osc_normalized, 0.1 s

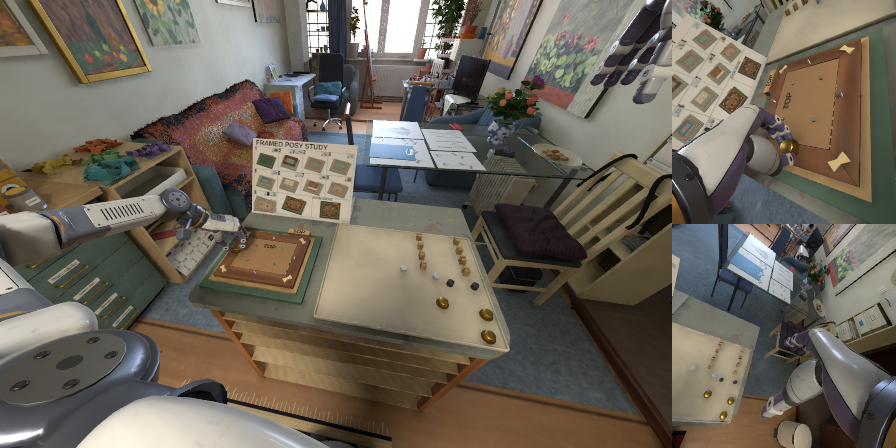R 591 -161 543, 0 0 -100, 100 0 0, 96, tips 15 -12 123, 21 106 124, 4 106 125, -13 107 122, -28 104 102. L 444 545 58, 0 0 -100, -80 61 0, 16, tips 15 -31 124, 24 -61 125, 7 -62 126, -10 -42 56, -22 -42 51. Base. Head 25 41. Camera 127 35 597, 68 32 -66, 42 -91 0

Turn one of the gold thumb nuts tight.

[0.000, 0.000, 0.000, 0.000, 0.000, 0.000, -1.00, 0.000, 0.000, 0.000, 0.000, 0.000, 0.000, 0.000, 0.000, 0.000, 0.000, 0.000, 0.000, 0.000, 0.000, 0.000, 0.002, 0.001, 0.000, -0.005, 0.002, -0.088, 0.97, 0.000, 0.036, 0.012, 0.005, -0.023, 0.009, 0.004, -0.026, 0.013, 0.000, 0.000, 0.000, 0.000, 0.000, 0.000, 0.000, 0.000, 0.000, 0.000, 0.000]
